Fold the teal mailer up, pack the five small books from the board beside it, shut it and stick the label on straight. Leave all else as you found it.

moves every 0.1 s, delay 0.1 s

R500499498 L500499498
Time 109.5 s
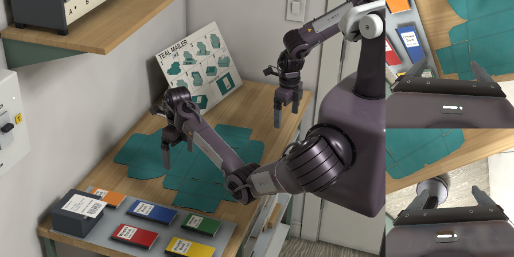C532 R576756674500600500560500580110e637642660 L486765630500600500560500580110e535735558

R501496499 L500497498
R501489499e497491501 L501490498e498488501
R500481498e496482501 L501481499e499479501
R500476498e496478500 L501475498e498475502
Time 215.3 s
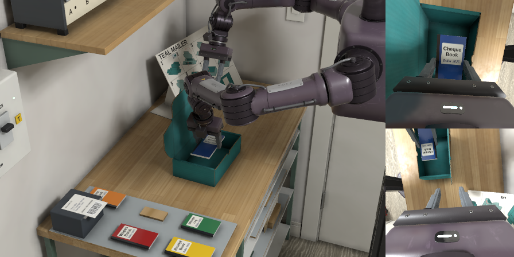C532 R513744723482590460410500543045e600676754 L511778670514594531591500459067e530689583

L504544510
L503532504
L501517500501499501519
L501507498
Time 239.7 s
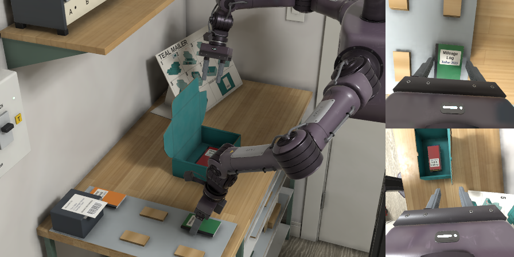C532 R513744723482590461410500543045e600676754 L501794587469594513539500592082e559688524

hold
hold
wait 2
L506479502500507500500
L510460506500514500500
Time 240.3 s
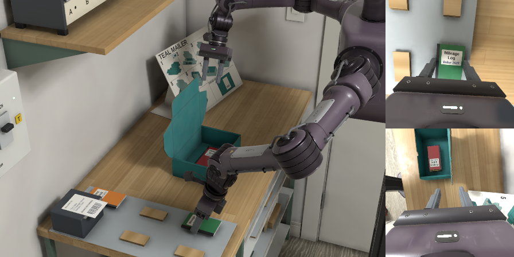C532 R513744723482590461410500543045e600676754 L501793587469594513541500591067e559688524

L511460511501517500500
L510472517500518500500
L508483522500519500500
L507490524500519500500
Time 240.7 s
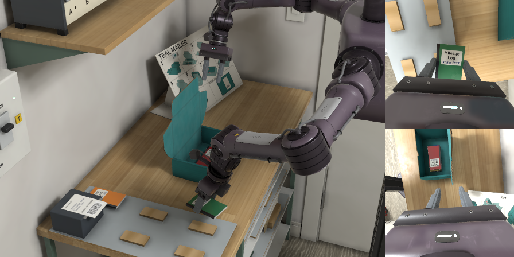C532 R513744723482590461410500543045e600676754 L506779593473594521563500578067e562683520

L506492525500518500500
L506493525500518500500
L507493525500518500500
L507494525500518500500
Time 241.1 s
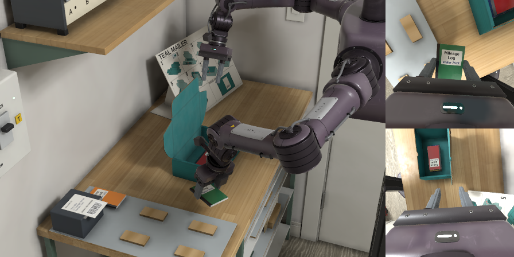C532 R513744723482590461410501543045e600676754 L508776604480594528582500557067e558684523

L507495527500518500500
L506495529500518500500e481503518
L505495532500518500500
L504496535500518500500
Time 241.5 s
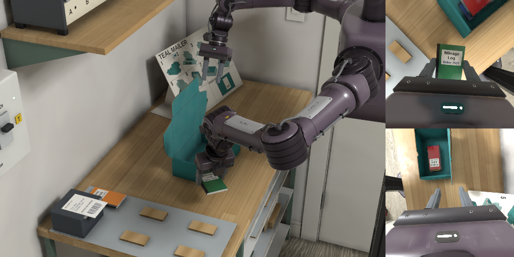C532 R513744723482590461410500543045e600676754 L510774616489594532595500532067e552686529

L503498539500518500500
L502499543500518500500
L501500545500518500500
L501500546500518501500
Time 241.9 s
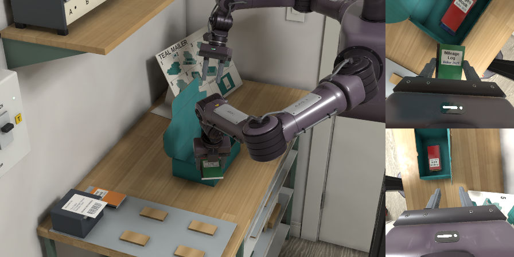C532 R513744723482590461410500543045e600676754 L511773634499594534600500505067e542689542

L501499547500518501500e479501548
L501500547500518500500e481497551
L500500546500518500500
L501502545500518500500
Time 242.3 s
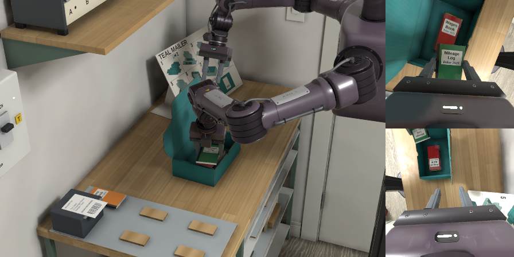C532 R513744723482590461410500543045e600676754 L511774655508594533597500477067e533689562

L502509542501515500500
L503520536501511501500
L504532525500506501500
L504538515
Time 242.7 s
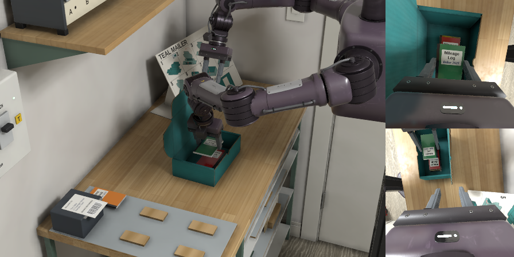C532 R513744723482590460410500543045e600676754 L511781673515594531590500457067e530691584

L504530506
L502517500501499500519
L500507498
L501503497500500500500
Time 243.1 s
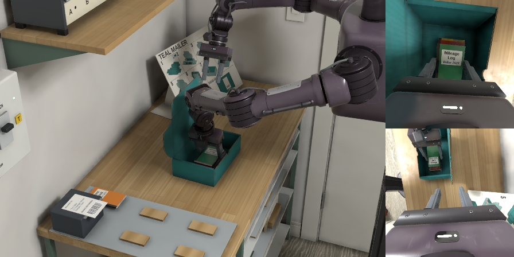C532 R513744723482590461410500543045e600676754 L512792676515594531590500457067e533697592

hold
hold
hold
hold
hold
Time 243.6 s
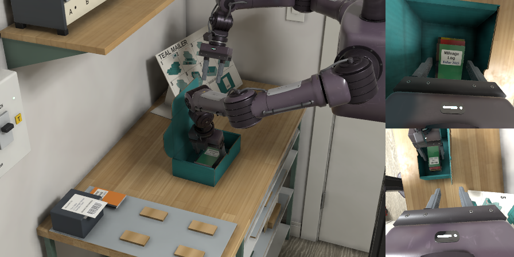C532 R513744723482590460410500543045e600676754 L512792675515594531590500457086e533697592

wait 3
L501499498
hold
hold
L501499498
hold
L501495498
L500477494
L498459488500499501497
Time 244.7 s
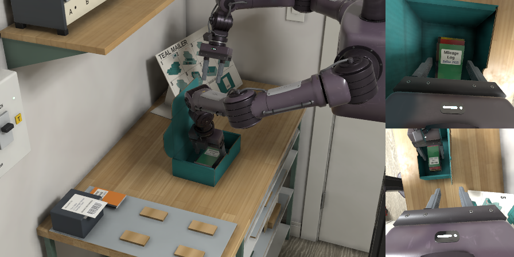C532 R513744723482590460410500543045e600676754 L512791675515594531590500457086e533697592

L494457478501495501500
L491465468503491500500e496485460
L486480459504487500500
L484493454504484501500
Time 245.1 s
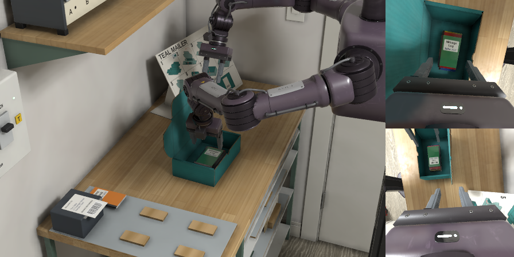C532 R513744723482590460410500543045e600676754 L508774665510593535594502466083e530690577

L484499451504482501500
L483499452505482502500
L482498454505482502500
L482498456505482502500
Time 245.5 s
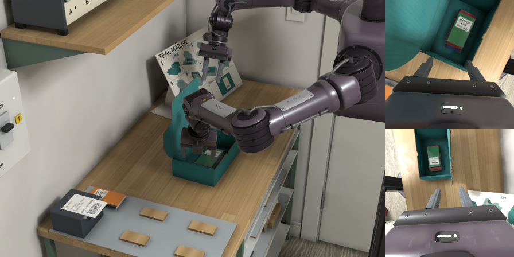C532 R513744723482590460410500543045e600676754 L501773644498591542600506493083e536690554

L479499462505482502500
L477501470504483501500e511498482
L473501478504483502500e506498490
L469501483505482502500
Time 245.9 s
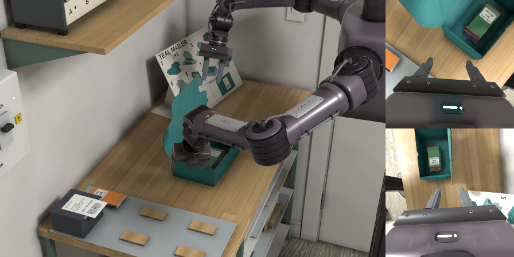C532 R513744723482590461410500543045e600676754 L491773629484588545598508520083e544690540

L468502487505482502500
L467501489504482502500
L468502491504482502500
L467502491505482502500
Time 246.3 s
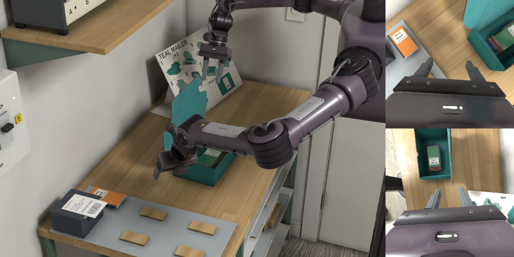C532 R513744723482590461410500543045e600676754 L476774623469584545588508547083e545691538

L467502492505482502500
L467501491504482502500
L467501491504482502500
L467502491504482502500
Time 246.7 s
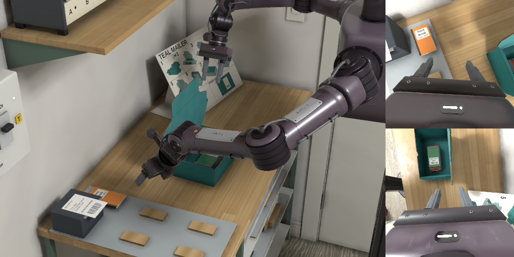C532 R513744723482590461410500543045e600676754 L461775619455580540572506569083e544695541

L467501492505482503500
L467501491505482503500e492507519
L468502491504481502500
L470500492504483502500
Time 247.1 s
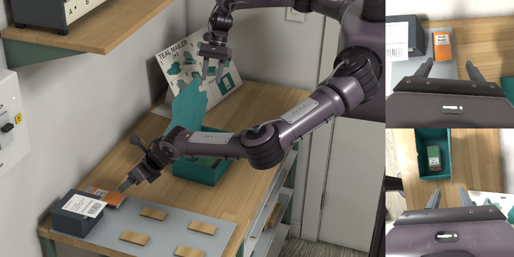C532 R513744723482590461410500543045e600676754 L445777615443576531550502587083e542698547

L483500495502490501500
L495499498
hold
hold
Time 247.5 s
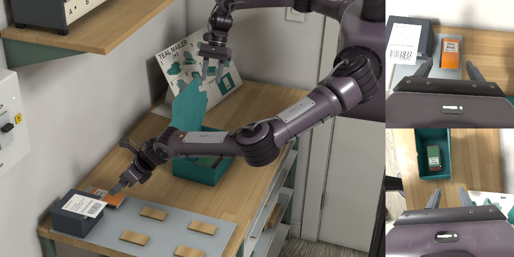C532 R513744723482590461410501543045e600676754 L438777614439575526539500592083e540700553

hold
hold
L501500501
hold
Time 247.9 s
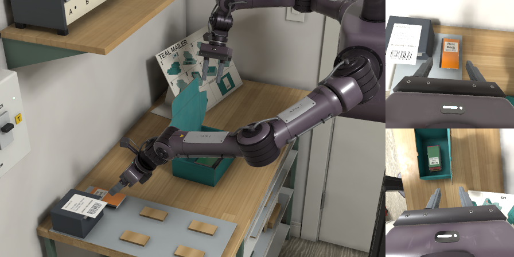C532 R513744723482590461410500543045e600676754 L438777614438574526539500592083e540700553

hold
hold
L496517504500499500500
L490535508
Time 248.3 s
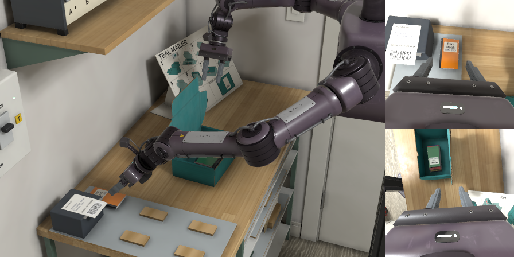C532 R513744723482590461410500543045e600676754 L438778614438574526539500592083e540700553

L491535508
L494524504500500501500
L499514501
L502507499500500501475
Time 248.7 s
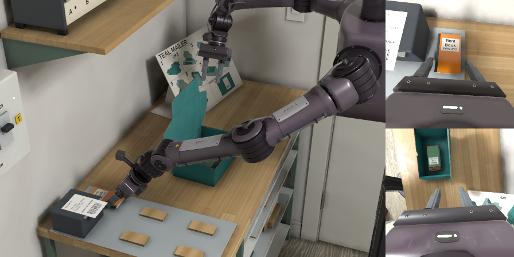C532 R513744723482590460410501543045e600676754 L434792617438574525538500592083e538706566

L502502499
L502501500
hold
hold
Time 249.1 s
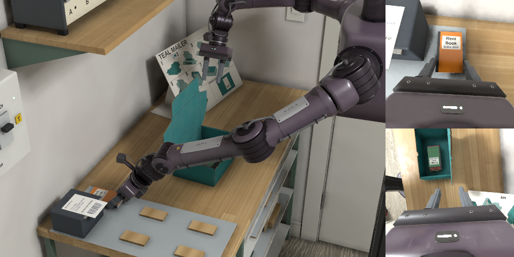C532 R513744723482590461410500543045e600676754 L434793617438574525538500592068e539707568

hold
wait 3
L506478501500507500500
L513458503500514500500e497477469
L521459502501517500500
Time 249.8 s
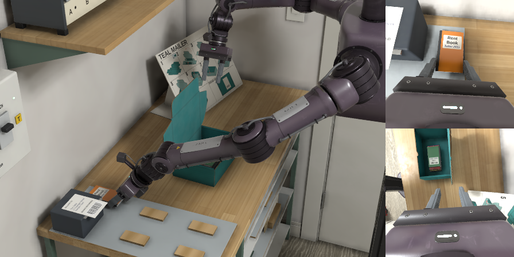C532 R513744723482590461410500543045e600676754 L435793617438574526540500592067e539706565

L530473502501518499500
L534484501500519500500
L536491502500519500500
L537495502500519500500
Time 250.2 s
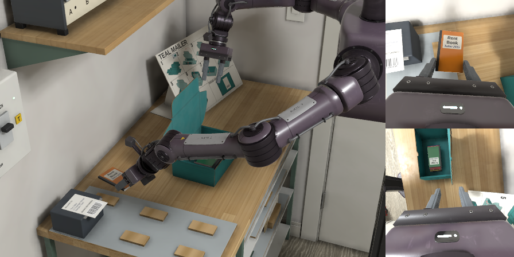C532 R513744723482590461410500543045e600676754 L446777618448574543564500577067e541698549

L537495502500519500500
L538496501500519500500
L538496501500519499500
L538495501501519499500
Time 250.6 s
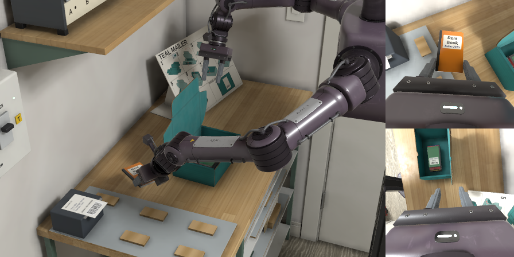C532 R513744723482590461410501543045e600676754 L462776619462574555583501556067e546695540

L537495502501519500500
L537496503500519500500e502491494
L536495505500519500500
L534495510500519500500
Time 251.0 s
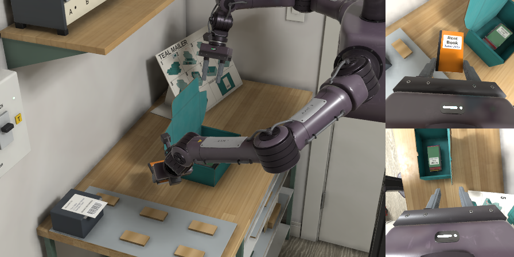C532 R513744723482590461410500543045e600676754 L478774620480574564595500530067e548691534

L533497516500519500500
L530498527500518500500
L527499536500518500500
L524500544500518500500
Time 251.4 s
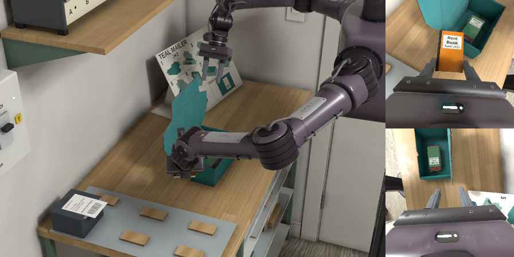C532 R513744723482590461410500543045e600676754 L492773627498574567600500502067e547690536

L521500548500517500500
L520500549500517500500e477502543
L521501548500516500500e478500546
L520505546500515500500
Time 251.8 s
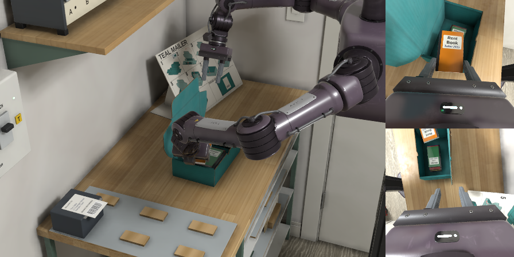C532 R513744723482590461410500543045e600676754 L501774647517574565597500475067e538692551

L518512542500513500500
L513526531500507500500
L508536520
L505530509500500501500
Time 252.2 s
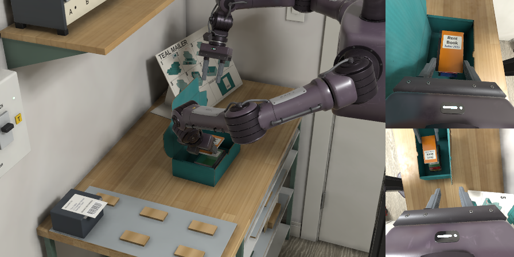C532 R513744723482590460410500543045e600676754 L508780666529574561591499458067e533695570

L502516501500500501519
L501507498
hold
L501500499
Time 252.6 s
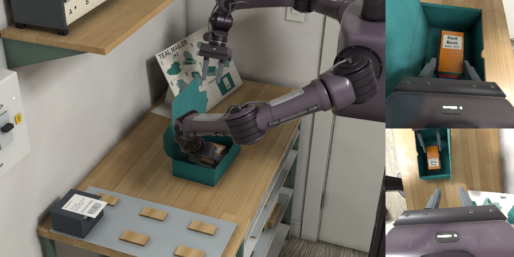C532 R513744723482590461410500543045e600676754 L509790668529574560590500457067e534699575

hold
hold
hold
hold
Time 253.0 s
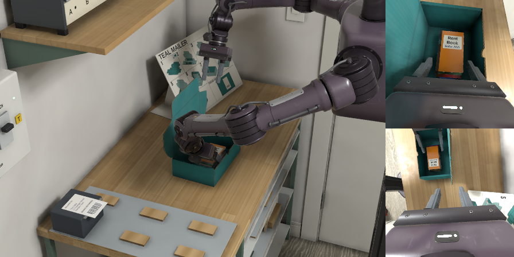C532 R513744723482590460410500543045e600676754 L509790668529574561591500457086e534700575

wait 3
L501499498
L501499497
L501499498
hold
hold
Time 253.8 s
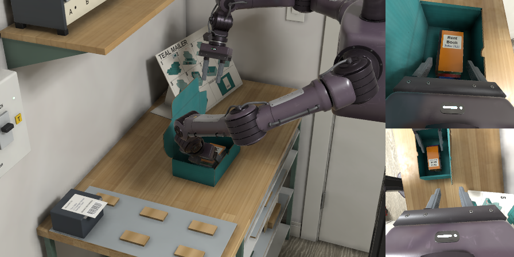C532 R513744723482590460410500543045e600676754 L509790668528574561591500458086e534700575

L500479494
L498459488500500500460
L493454480499500501460
L489460474497500501460
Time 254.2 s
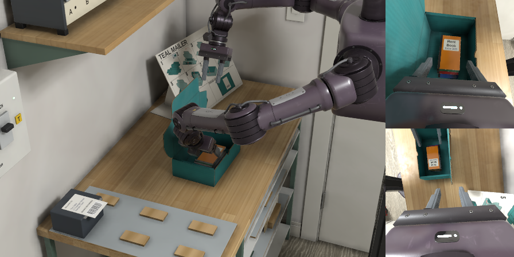C532 R513744723482590460410501543045e600676754 L508779665528575560591500458086e533696570

L483466469495500501500
L481473468494501502466e495473494
L489485480495501501500e498484500
L497495493e498494505
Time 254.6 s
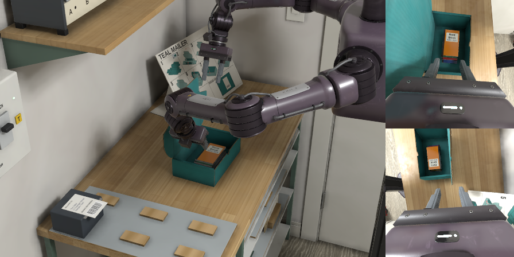C532 R513744723482590461410500543045e600676754 L501766653526579555591500458050e532685562

L502500499e498499506
hold
hold
hold
hold
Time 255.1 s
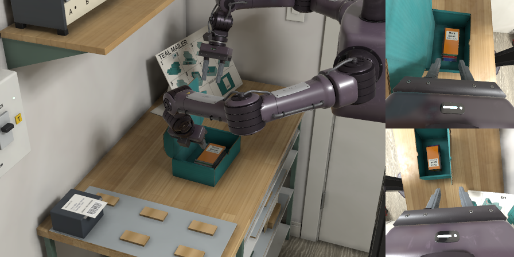C532 R513744723482590461410500543045e600676754 L500765652527580554590499457045e532683562

R501499499 B500501499
R500499498500499500500 L502500498500499500500 B500503496
R498499496500498500500 L503499496500498500500 B501506491
R497499495500497500500 L504499494501497500500 B502508487
R496499494500497500500 L504500492501497500500 B502510484
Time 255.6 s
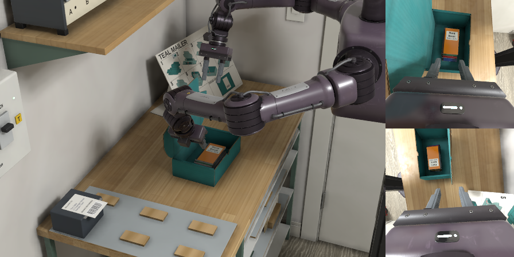C532 R513744723482590460410501543045e600676752 L500765652526580554590499457045e531683561

R495499493500497500500 L504501491500496500500 B502512482
R496499493500496500500 L504499493500496500500 B503513480
R496499494501496500500 L505498493500496500500 B503513480
R495499495501496500500 L504499493500497500500 B502513481
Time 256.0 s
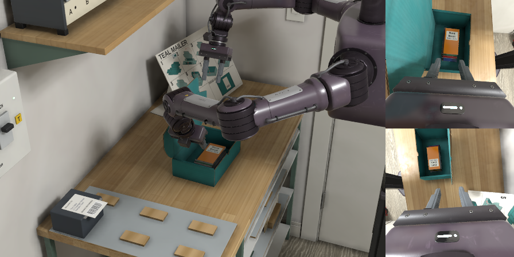C532 R513744723482590460410501543045e600676748 L500765652526580554591499458045e526684557

R496499495500497500500 L505500494500497500500 B502511483
R498499495500498500500 L504499494 B502509486
R500500497500498500500 L503499497500498500500 B502506490
R501500499 L502499499 B501504495
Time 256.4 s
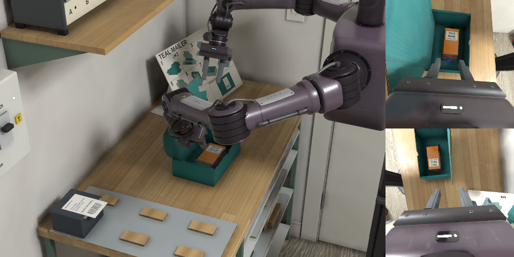C532 R513744723482590461410501543045e600675743 L500765652527580554590499457045e521685554

hold
hold
hold
L492488484497500502500
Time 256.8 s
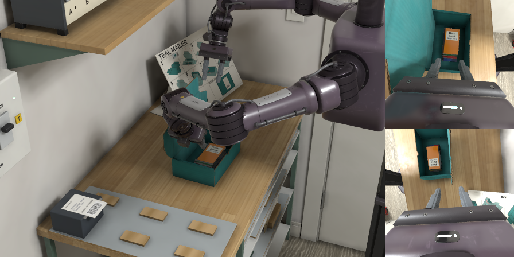C532 R513744723482590461410501543045e600675742 L500765652527580554590499457045e520685553

L481476470494500503500
L474470468493500503500
L472470474492500502500
L468468480492500502500
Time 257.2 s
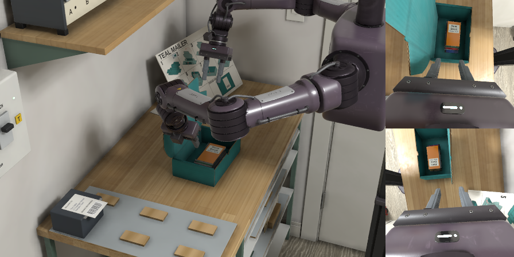C532 R513744723482590461410501543045e600675742 L493757642524584548590499457045e521679550

L467468488493501502500
L465476502495501502500
L465485514497500501500e489483551
L479493512498500501500e495487540
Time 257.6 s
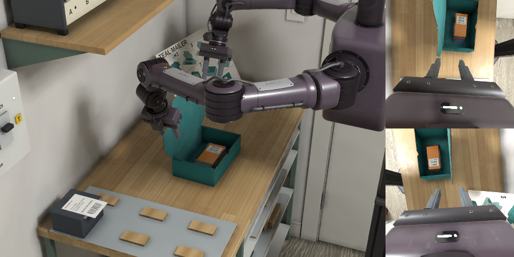C532 R513744723482590461410501543045e600675742 L478745637522589540590497457045e518670559

L493496505
hold
hold
hold
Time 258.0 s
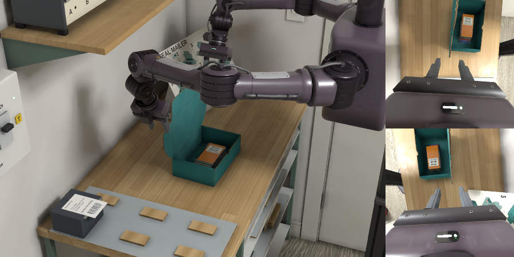C532 R513744723482590461410501543045e600675742 L472743641521590538590497457045e516667567

hold
L502501501
L502501501
hold
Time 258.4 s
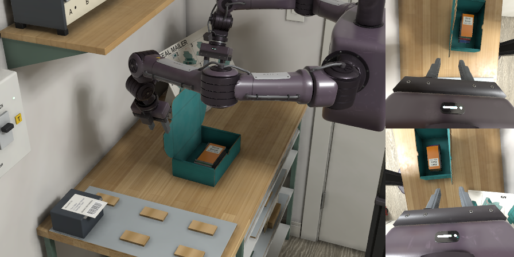C532 R513744723482590461410501543045e600675742 L472743641521590539590497457045e516667567

hold
hold
R494514493499500499500e483501490 L505513506500500499500
R486528487498500497485e472500479 L508528512500500498485
